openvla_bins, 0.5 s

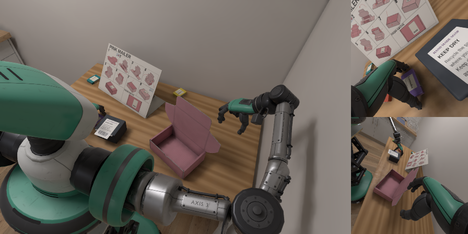R 201 29 760, -7 67 74, -72 -55 42, 62, tips 15 8 124, 24 85 125, 6 85 125, -10 40 66, -22 39 59. L -448 12 1191, -6 67 74, -51 62 -60, 96, tips 15 12 123, 21 -106 124, 4 -106 125, -12 -107 122, -28 -101 104. Base. Camera 937, 6 -67 -74

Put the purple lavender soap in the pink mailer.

128 128 128 128 128 128 166 128 128 128 128 128 128 128 128 128 128 128 128 128 128 128 128 131 131 128 128 128 255 128 125 129 128 131 129 128 132 128 128 131 128 129 134 131 128 128 128
